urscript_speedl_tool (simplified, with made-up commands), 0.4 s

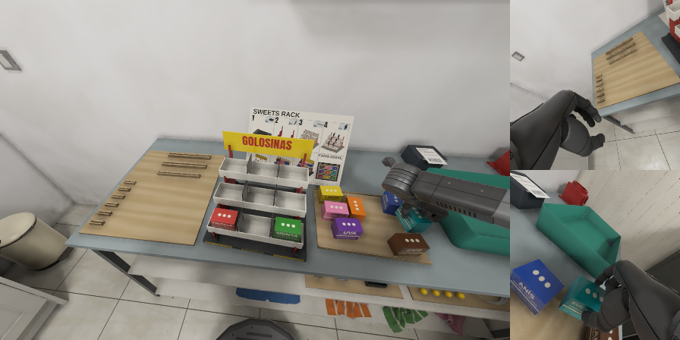R 519 515 339, 20 98 -1, 98 -20 -5, 28, tips 15 16 124, 16 74 125, 6 44 64, -10 41 57, -22 41 52. L -462 320 124, 0 100 0, 20 0 -98, 18, tips 13 -29 124, 21 -62 125, 4 -62 125, -10 -40 66, -22 -39 60. Base. Camera 612, 0 68 73, 100 0 0

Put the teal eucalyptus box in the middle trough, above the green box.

right: speedl(in_tool([-0.001, -0.038, -0.096, 0.00, 0.03, -0.17]), a=5)
right: rq_move(220)
right: set_thumb([0.000, 0.000, 0.000])
right: set_index([0.000, 0.000, 0.000])
right: set_middle([0.000, 0.003, -0.001])
right: set_ring([0.000, 0.002, -0.002])
right: set_little([-0.001, 0.003, -0.003])
left: speedl(in_tool([0.000, -0.001, 0.000, 0.00, 0.00, 0.00]), a=5)
left: rq_move(206)
left: set_thumb([0.000, 0.000, 0.000])
left: set_index([0.000, 0.000, 0.000])
left: set_middle([0.000, 0.000, 0.000])
left: set_ring([0.000, 0.000, 0.000])
left: set_little([0.000, 0.000, 0.000])
set_base([0.000, 0.000, 0.000])
